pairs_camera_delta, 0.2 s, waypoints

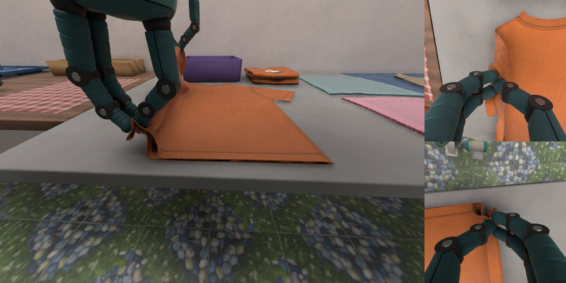R -89 -31 163, -17 81 56, -98 -17 -5, 0, tips 0 -8 145, 12 4 147, -12 3 146. L -83 -237 343, -17 81 56, 98 17 6, 0, tips 0 6 146, 12 -5 147, -12 -5 147. Base. Head 11 34. Camera 116, 0 -83 -56

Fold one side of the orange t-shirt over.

R: position x=+1 y=+0 z=+0 rotation rx=+0.0 ry=-0.6 rz=+0.8 thumb thumb_x=+0 thumb_y=+28 thumb_z=-18 index index_x=+0 index_y=-23 index_z=-13 middle middle_x=+0 middle_y=-21 middle_z=-12 | L: position x=+6 y=+0 z=+0 rotation rx=+0.0 ry=+0.1 rz=+0.7 thumb thumb_x=+0 thumb_y=-30 thumb_z=-19 index index_x=+0 index_y=+24 index_z=-14 middle middle_x=+0 middle_y=+23 middle_z=-12 | base forward=+0 left=+0 turn_left=+0.0 | head pan=-0.1 tilt=+0.0
